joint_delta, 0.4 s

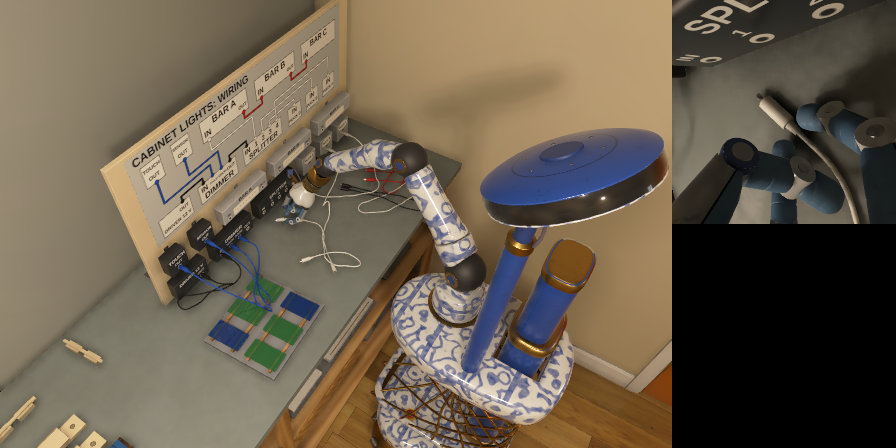R joints 20 43 16 87 32 34 102, 684 17 24, 41 40 -82, -59 -56 -58, 29, tips 0 28 102, 17 9 147, -17 9 147. Torso joints 477. Base. Camera -140 899 1360, 38 -54 -76, -82 -57 0

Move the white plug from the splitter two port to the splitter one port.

R500511502499502492494501t500500499i500500500m500500500
